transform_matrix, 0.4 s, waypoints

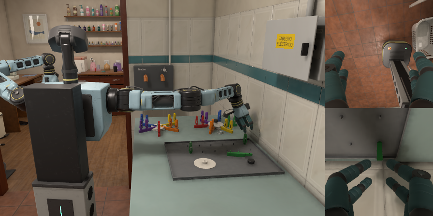R 298 -816 102, 7 -40 -91, 98 19 0, 24, tips 19 -20 131, 19 20 131, -19 20 131, -19 -21 131. L 406 283 226, 0 0 -100, 0 -100 0, 112, tips 19 66 131, 19 -66 131, -19 -66 131, -19 66 131. Base. Camera -996 -483 582, 96 8 -28, 8 -100 -1
right matrix: -0.172 0.982 0.073 0.298 0.896 0.187 -0.402 -0.816 -0.409 -0.004 -0.912 0.102; gripper: 0.024; thumb: 0.019 -0.020 0.131; index: 0.019 0.020 0.131; middle: -0.019 0.020 0.131; ring: -0.019 -0.021 0.131
left matrix: 1.000 0.000 0.000 0.406 0.000 -1.000 -0.001 0.283 0.000 0.001 -1.000 0.226; gripper: 0.112; thumb: 0.019 0.066 0.131; index: 0.019 -0.066 0.131; middle: -0.019 -0.066 0.131; ring: -0.019 0.066 0.131
base: 0.000 0.000 0.000

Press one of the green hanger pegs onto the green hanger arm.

right matrix: -0.178 0.980 0.085 0.304 0.895 0.197 -0.401 -0.830 -0.410 0.005 -0.912 0.068; gripper: 0.015; thumb: 0.019 -0.016 0.131; index: 0.019 0.015 0.131; middle: -0.019 0.016 0.131; ring: -0.019 -0.017 0.131
left matrix: 1.000 0.000 -0.001 0.406 0.000 -1.000 0.000 0.283 -0.001 0.000 -1.000 0.226
